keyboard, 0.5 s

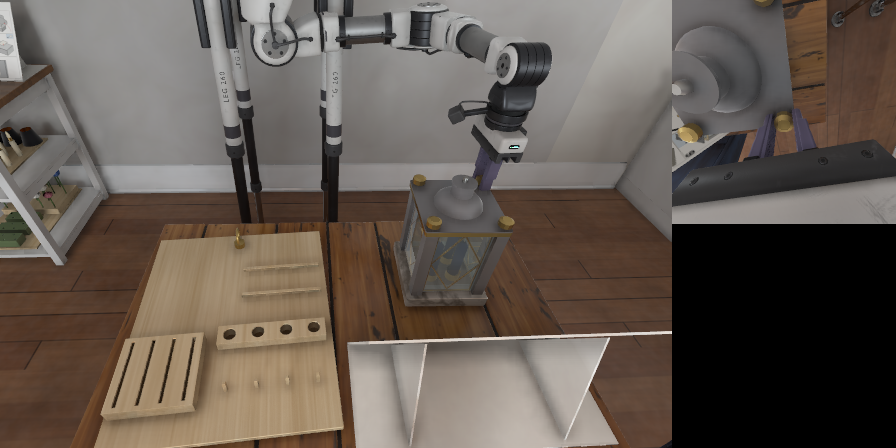R 307 424 613, 0 100 0, -12 0 99, 24. Base. Camera 646, 2 67 74, 100 -3 0

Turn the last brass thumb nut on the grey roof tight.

> z16
